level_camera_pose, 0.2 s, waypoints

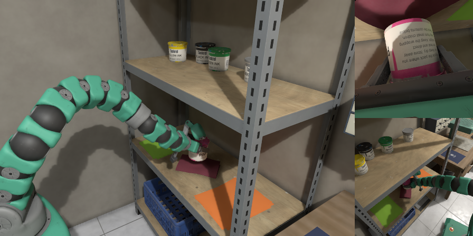R 96 624 1038, 53 55 65, -77 0 64, 89. Camera 1317, 0 42 91, 100 0 0
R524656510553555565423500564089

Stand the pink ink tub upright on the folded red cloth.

R525661512553555565423500564083
